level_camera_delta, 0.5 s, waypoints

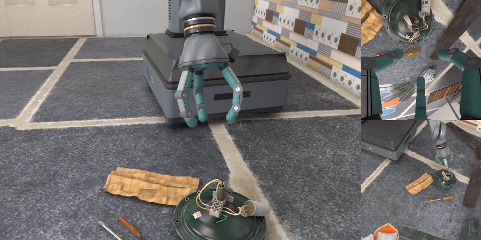R 55 253 526, 11 93 -36, 18 -38 -91, 67, tips 0 -41 147, 36 21 147, -36 21 147. Camera 527, 0 45 89, 100 -1 0

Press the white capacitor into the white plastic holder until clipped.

R608488447495524473501t500500500i500500500m500500500
